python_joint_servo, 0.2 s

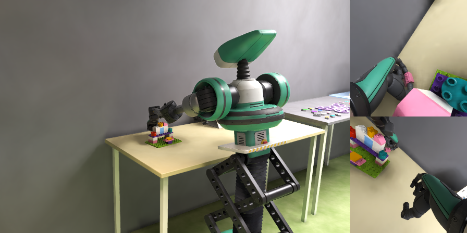R joints 70 50 -71 117 39 -75 61, 522 -118 849, 1 0 -100, 100 10 1, 31, tips 16 15 107, 16 78 108, 6 44 74, -10 40 66, -22 39 59. L joints 75 8 -61 33 62 -44 -11, 729 84 752, 1 1 -100, -88 47 -1, 19, tips 16 -22 106, 17 -69 108, 6 -44 74, -10 -40 66, -21 -39 59. Torso joints 202. Base. Camera -1095 1210 1428, 79 -56 -25, -57 -82 2
right.servo_j([1.223, 0.865, -1.239, 2.047, 0.675, -1.307, 1.068])
right.gripper.move(0.031)
right.move_thumb(0.016, 0.015, 0.107)
right.move_index(0.016, 0.078, 0.108)
right.move_middle(0.006, 0.044, 0.074)
right.move_ring(-0.010, 0.040, 0.066)
right.move_little(-0.022, 0.039, 0.059)
left.servo_j([1.306, 0.138, -1.063, 0.569, 1.073, -0.775, -0.185])
left.gripper.move(0.019)
left.move_thumb(0.016, -0.022, 0.106)
left.move_index(0.017, -0.069, 0.108)
left.move_middle(0.006, -0.044, 0.074)
left.move_ring(-0.010, -0.040, 0.066)
left.move_little(-0.021, -0.039, 0.059)
torso.move(0.202)
base.move(0.000, 0.000, 0.000)

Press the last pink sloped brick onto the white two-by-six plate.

right.move_thumb(0.015, 0.015, 0.107)
right.move_index(0.016, 0.079, 0.108)
right.move_little(-0.021, 0.039, 0.059)
left.gripper.move(0.016)
left.move_thumb(0.017, -0.023, 0.106)
left.move_index(0.018, -0.064, 0.108)
left.move_middle(0.006, -0.044, 0.075)
left.move_ring(-0.010, -0.040, 0.067)
